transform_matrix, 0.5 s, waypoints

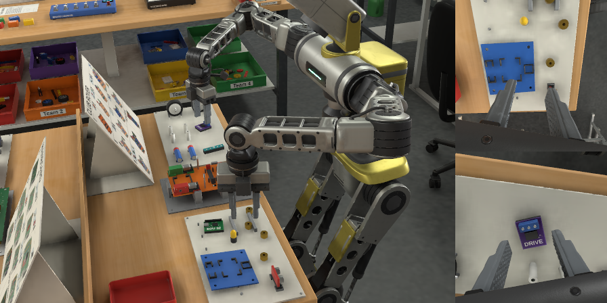R 344 -349 44, 0 0 -100, -27 96 0, 52. L 437 317 150, 0 0 -100, -94 34 0, 38. Base. Camera 769 1292 948, -25 -81 -53, -95 32 -5
right matrix: -0.964 -0.268 0.004 0.344 -0.268 0.964 -0.001 -0.349 -0.003 -0.002 -1.000 0.044; gripper: 0.052
left matrix: -0.341 -0.940 0.000 0.437 -0.940 0.341 -0.002 0.317 0.002 0.000 -1.000 0.150; gripper: 0.038
base: 0.000 0.000 0.000

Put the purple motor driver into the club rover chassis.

right matrix: -0.964 -0.266 0.004 0.344 -0.266 0.964 -0.003 -0.348 -0.003 -0.004 -1.000 0.014
left matrix: -0.341 -0.940 0.000 0.436 -0.940 0.341 -0.001 0.317 0.001 0.000 -1.000 0.151
